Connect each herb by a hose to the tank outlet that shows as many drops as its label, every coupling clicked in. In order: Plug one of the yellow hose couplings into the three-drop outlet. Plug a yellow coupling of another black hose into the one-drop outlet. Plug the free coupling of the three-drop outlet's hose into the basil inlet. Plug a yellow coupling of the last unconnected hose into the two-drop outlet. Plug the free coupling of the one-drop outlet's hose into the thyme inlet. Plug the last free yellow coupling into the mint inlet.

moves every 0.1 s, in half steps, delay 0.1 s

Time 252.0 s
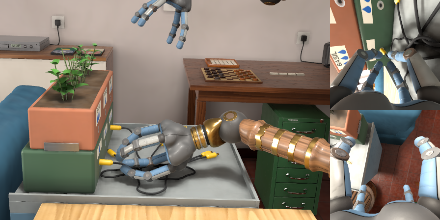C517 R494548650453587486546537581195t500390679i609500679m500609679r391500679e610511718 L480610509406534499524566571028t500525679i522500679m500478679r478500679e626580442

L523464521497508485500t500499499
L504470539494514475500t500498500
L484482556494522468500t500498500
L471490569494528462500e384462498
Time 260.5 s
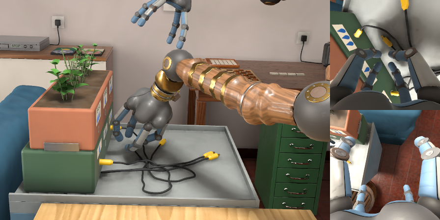C517 R494548650453587486546537581195t500390679i609500679m500609679r391500679e610511718 L478612547459584536591539514034t500526679i527500679m500473679r473500679e571550440

L504502536506560501500e459458505
L503506535507554502500e465470513
L502514526507538502500e476486518
L502522513504522502500t500497500i497500500m500503500r503500500
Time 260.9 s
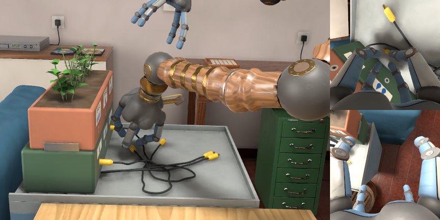C517 R494548650453587486546537581195t500390679i609500679m500609679r391500679e610511718 L479613556476582551589540477034t500526679i527500679m500473679r473500679e564543442

L504524505501510502500t500495500i495500500m500505500r505500500
L503522500500504500500t500495500i495500500m500505500r505500500
L503514498t500495500i494500500m500506500r506500500
L503506500t500495500i494500500m500506500r506500500
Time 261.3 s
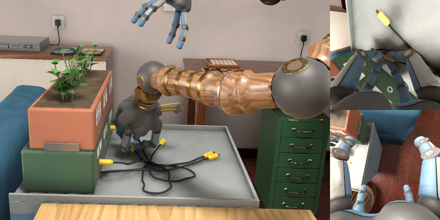C517 R494548650453587486546537581195t500390679i609500679m500609679r391500679e610511718 L479618557480582554587540471024t500522679i522500679m500478679r478500679e564545443

L502504499t500501500i494500500m500506500r500501500
Lt500502500i494500499m500506499
Li494500499m500506499r499502499
L502504499i494500500m500506500
